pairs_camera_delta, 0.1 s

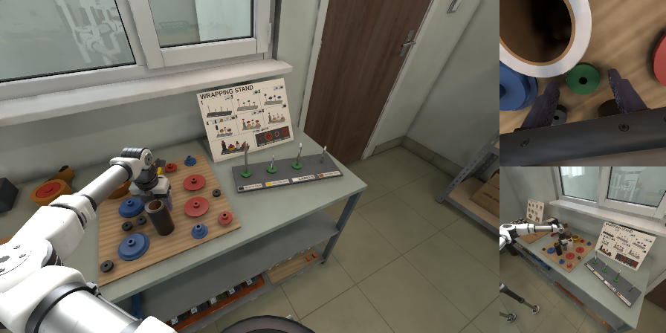R -318 141 773, 0 73 68, 100 -2 1, 64. Base. Camera 656, 0 -74 -67

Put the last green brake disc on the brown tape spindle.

position x=+0 y=+7 z=+7 rotation rx=+0.0 ry=-0.1 rz=-0.1
